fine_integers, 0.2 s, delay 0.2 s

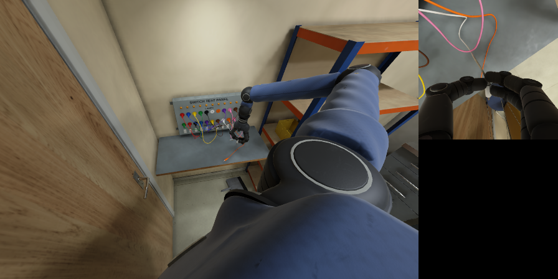R 468 -716 153, -3 5 -100, -97 -24 1, 0, tips 0 -14 158, 15 2 159, -15 14 161. Base. Head -44 46. Camera 110 -67 916, 49 -48 -73, -70 -72 0
46794,-71594,15296,-24484,19258,840,0,0,-1361,15780,1517,238,15886,-1517,1402,16077,0,0,0,-7722,8085

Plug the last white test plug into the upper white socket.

48703,-70036,21533,-16005,26752,1026,0,0,527,14483,1517,-1192,14915,-1517,-480,14985,-3,-1,-6,-7718,8085
